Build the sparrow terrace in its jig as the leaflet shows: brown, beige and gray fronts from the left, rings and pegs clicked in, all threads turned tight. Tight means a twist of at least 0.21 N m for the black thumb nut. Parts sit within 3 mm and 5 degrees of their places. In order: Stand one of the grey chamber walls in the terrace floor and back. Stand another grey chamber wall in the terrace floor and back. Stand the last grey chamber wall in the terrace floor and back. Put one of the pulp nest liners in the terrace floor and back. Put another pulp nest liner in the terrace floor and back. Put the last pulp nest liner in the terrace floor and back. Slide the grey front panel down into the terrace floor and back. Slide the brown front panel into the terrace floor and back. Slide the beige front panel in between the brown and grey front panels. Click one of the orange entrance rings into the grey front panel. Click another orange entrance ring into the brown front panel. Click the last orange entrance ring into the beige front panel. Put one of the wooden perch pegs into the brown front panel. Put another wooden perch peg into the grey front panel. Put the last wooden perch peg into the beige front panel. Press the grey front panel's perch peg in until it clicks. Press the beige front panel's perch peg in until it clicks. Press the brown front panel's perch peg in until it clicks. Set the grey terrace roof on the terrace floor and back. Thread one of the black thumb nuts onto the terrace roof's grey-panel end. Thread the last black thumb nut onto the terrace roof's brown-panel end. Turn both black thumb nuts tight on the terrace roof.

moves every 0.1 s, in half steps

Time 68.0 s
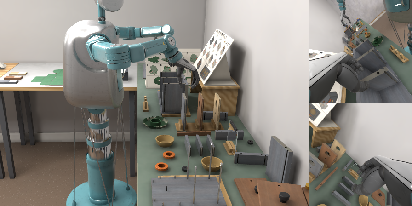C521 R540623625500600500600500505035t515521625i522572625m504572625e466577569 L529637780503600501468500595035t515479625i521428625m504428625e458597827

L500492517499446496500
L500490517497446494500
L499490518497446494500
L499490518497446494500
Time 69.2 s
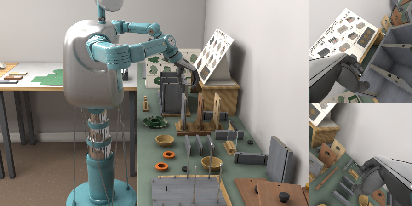C521 R540623625500600500600500505035t515521625i522572625m504572625e466577569 L528632789509600504405507532035t515479625i521428625m504428625e439587833

hold
hold
hold
L500502500
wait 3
B500497497
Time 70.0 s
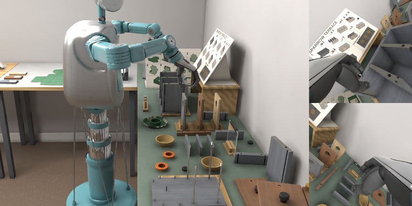C521 R540623625500600500600500505035t515521625i522572625m504572625e466577569 L528633789509600504405507532035t515479625i521428625m504428625e439588833

B501488490
B502476480
B503463470
B504453462
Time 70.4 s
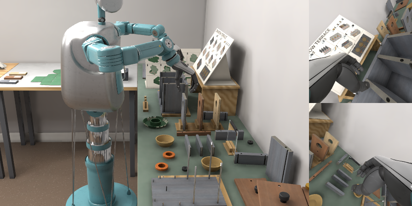C521 R536623604500600500600500498035t515521625i522572625m504572625e460577557 L536633769509600503408507539035t515479625i521428625m504428625e448587822

B504446456
B504441451
B504438449
B504438449
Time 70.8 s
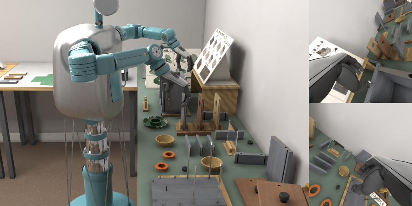C521 R523623561500600500599500483035t515521625i522572625m504572625e441577527 L548633724509600502415507552035t515479625i521428625m504428625e468588791

B504442452
B503448456
B503456463
B503466472
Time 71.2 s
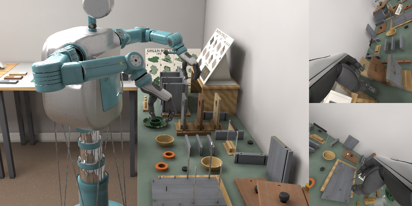C521 R506623527500600500596500470035t515521625i522572625m504572625e419577502 L552632685510600501422507562035t515479625i521428625m504428625e483588760

B502478481
B501490491
B503494495
B509489489
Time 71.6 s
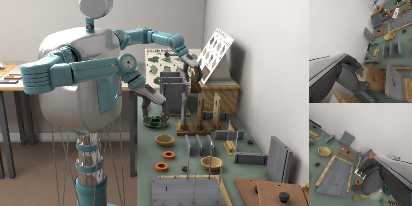C521 R502622520500600500595500467035t515521625i522572625m504572625e413577495 L553633676510600500424508565035t515479625i521428625m504428625e486588751

B516478478
L501500490 B523468468
B528459461
B532453455
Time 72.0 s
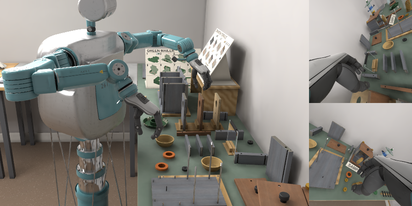C521 R495623494500600500591500458035t515521625i522572625m504572625e405577481 L561633644509600499431507572035t515479625i521428625m504428625e501587729

L500500500 B535450451
B535449450
B534449451
B532452453
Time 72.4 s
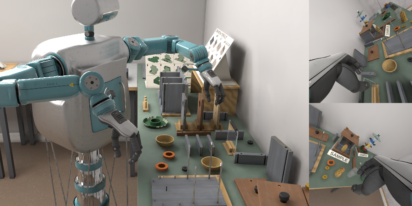C521 R482623461500600500584500446035t515521625i522572625m504572625e389577459 L568633601509600498442507581035t515479625i521428625m504428625e521588689

B529457458
B525465465
B519474474
B512483483
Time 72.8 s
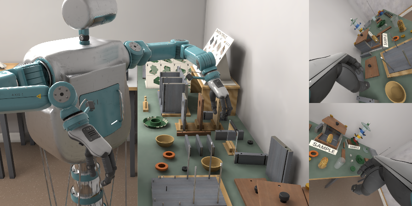C521 R466623434500600500577500436035t515521625i522572625m504572625e374577444 L568633563509600497452507587035t515479625i521428625m504428625e532588658

B505493492
hold
hold
hold
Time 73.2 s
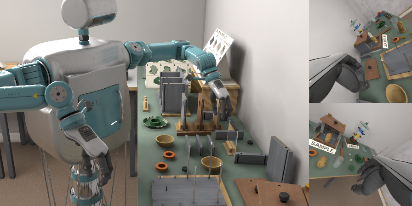C521 R465623434500600500577500436035t515521625i522572625m504572625e373577443 L568633562509600497452507588035t515479625i521428625m504428625e533587654

hold
hold
hold
hold
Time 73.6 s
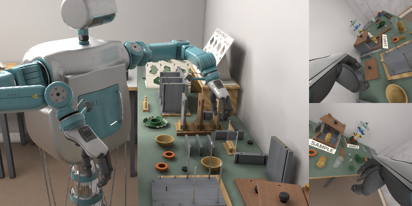C521 R465623433500600500577500436035t515521625i522572625m504572625e373577443 L568633562509600497452507588035t515479625i521428625m504428625e533587654

L520504492499486499500
L540506483499472499500
L557510475496458499500
L569512470496450499500
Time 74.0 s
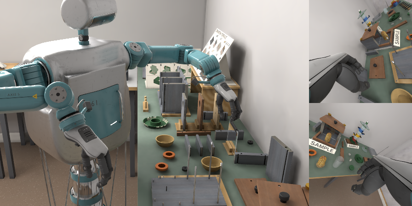C521 R465623433500600500577500436035t515521625i522572625m504572625e373577442 L577634558510599497434509574035t515479625i521428625m504428625e536592649

L575514468496446499500
L576514466496444496500
L578514468496444496500
L576514469496444496500
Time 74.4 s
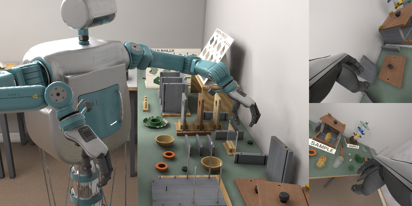C521 R465623433500600500577500436035t515521625i522572625m504572625e373577442 L593637551512599498410512542035t515479625i521428625m504428625e543601634

L578514468496444496500
L578512468496444496500
L575514468497446497500e517510398
L571512469497448497500
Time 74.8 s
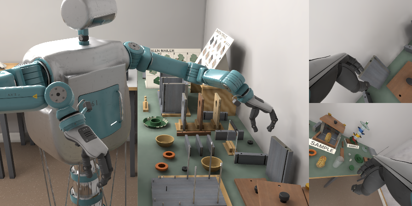C521 R465623433500600500577500436035t515521625i522572625m504572625e373577442 L609640545513599501401513504035t515479625i521428625m504428625e547606614

L558508476497458497500
L541508482497468497500
L523504492
L508500497500494497500
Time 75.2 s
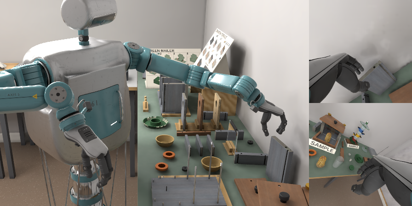C521 R465623433500600500577500436035t515521625i522572625m504572625e373577442 L617641542514599502402514485035t515479625i521428625m504428625e548605600

hold
hold
hold
L503520497503500492500
L510542496504500484500
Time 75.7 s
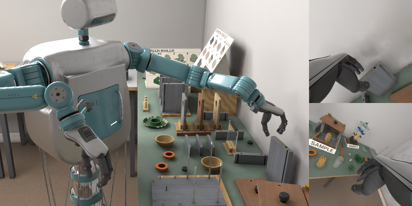C521 R465623433500600500577500436035t515521625i522572625m504572625e373577442 L617643541517599503403517484035t515479625i521428625m504428625e547606600

L518562496503498483500
L525568500501498487500
L524564501501500493500
L520558503
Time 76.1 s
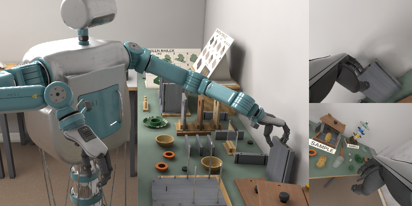C521 R465623433500600500577500436035t515521625i522572625m504572625e373577442 L622652541527596504405527483036t515479625i521428625m504428624e546611597

L513570501
L508578500i500504500
L508508497500500500500t500503500i500505500m500506502
L507506499500500500500i500511499m500512502
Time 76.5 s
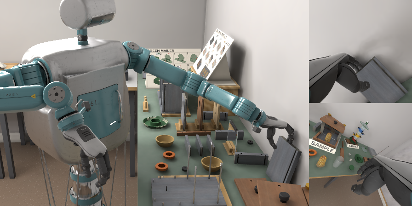C521 R464623433500600500577500436035t515521625i522572625m504572625e373577442 L626654542533594505407533483048t515479625i521417626m504415624e545612595

L508508500499500504500i500510499m501512501
Lm501509500
Lm501510499
hold
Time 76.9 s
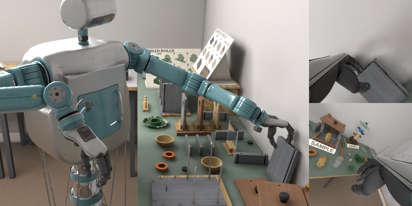C521 R464623433500600500577500436035t515521625i522572625m504572625e373577442 L627653542534594506408534483040t515481625i521428625m504424627e545612595

L499514499i500501499m500508498
L499510499i499500500
Li500499500
L499508499i500498501
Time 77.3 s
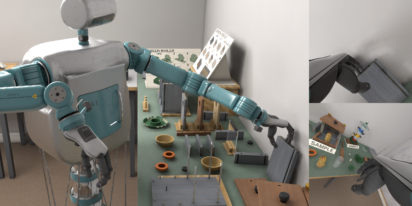C521 R465623433500600500577500436035t515521625i522572625m504572625e373577442 L627653542533594506407534483039t515482625i521429625m504427625e545612595

L497506500i500497500
L499504501
L500504500i500498500m500502500
L500502500
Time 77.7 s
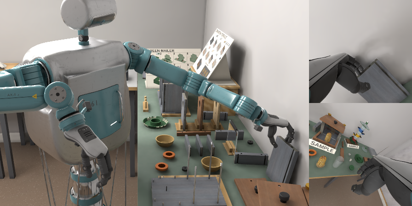C521 R465623433500600500577500436035t515521625i522572625m504572625e373577442 L627653542533594505407533483039t515482625i521426625m504429625e545611595

L500504500m501500500
L497508500m500499500
L494508500m500498500
L490506499
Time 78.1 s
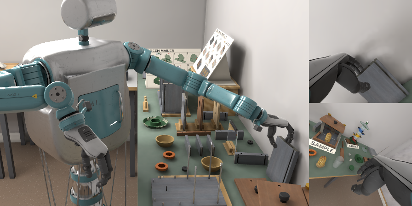C521 R465623433500600500577500436035t515521625i522572625m504572625e373577442 L626653542533594505407533483041t515482625i521425625m504426625e545612595

L487506499m500500501
L484504499
L484504499
L484506499
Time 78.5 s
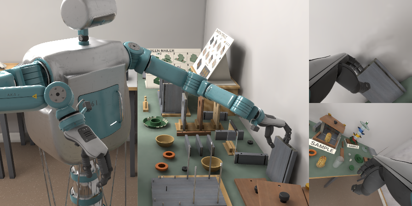C521 R465623433500600500577500436035t515521625i522572625m504572625e373577442 L623653541533594505407533483042t515481625i521425625m504424626e545612597

L484506499
L484506499
L487506499
L492506500
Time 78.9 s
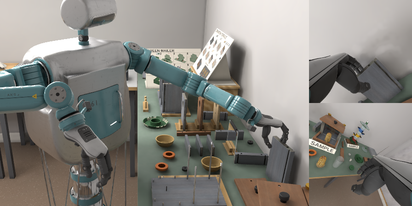C521 R465623433500600500577500436035t515521625i522572625m504572625e373577442 L621653541533594505407533483042t515481625i521425625m504425625e545613598

L494506500m500502500
hold
L499506501
Lm500502500
hold
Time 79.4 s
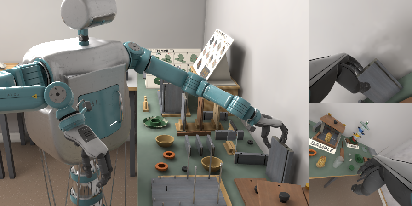C521 R465623433500600500577500436035t515521625i522572625m504572625e373577442 L620653541533594505407533483041t515481625i521425625m504425625e545613598

L500504503
L501494501500500503500
L506484503499500507500
L514484503497500511500m500499500
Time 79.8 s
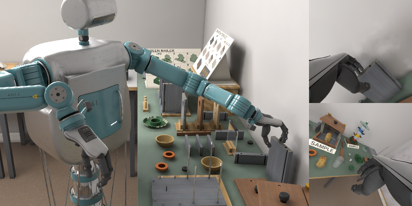C521 R465623433500600500577500436035t515521625i522572625m504572625e373577442 L620651541531595505406531483040t515481625i521425625m504427625e545612598

L517490503499502516500m500498500
L518496501497502517500
L517496500497502514500
L510498501499502510500
